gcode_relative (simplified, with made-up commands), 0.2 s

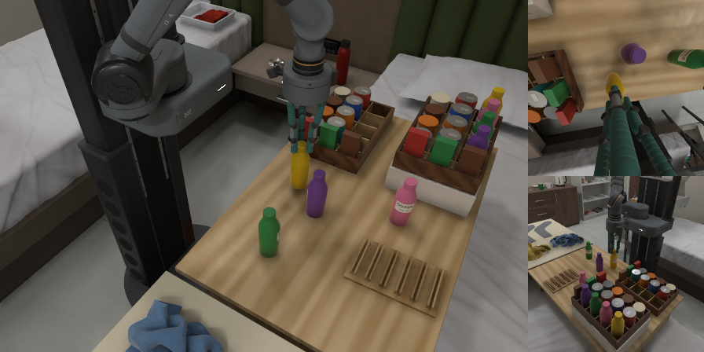R 394 94 944, 0 0 -100, 56 -83 0, 26. Base. Camera 719 -603 1562, -38 62 -69, 85 53 0

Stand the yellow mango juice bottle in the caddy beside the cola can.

G91 G1 X1.2 Y7.5 Z39.5 A-0.1 B0.0 C2.2 S0.4
